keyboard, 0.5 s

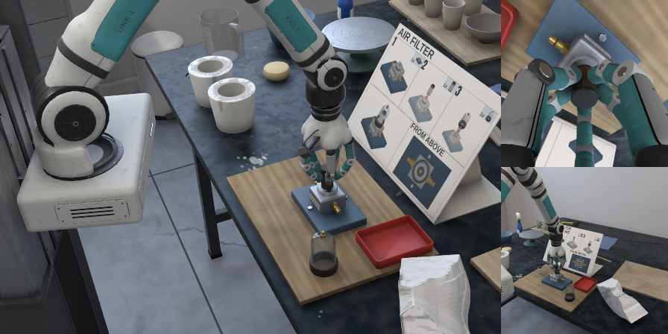R 89 908 1185, 0 100 0, -10 0 100, 21, tips 0 -19 146, 18 -5 146, 11 15 146, -11 15 146, -18 -6 146. Camera 1825, -5 59 80, 100 8 0

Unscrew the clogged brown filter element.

> q56 x15
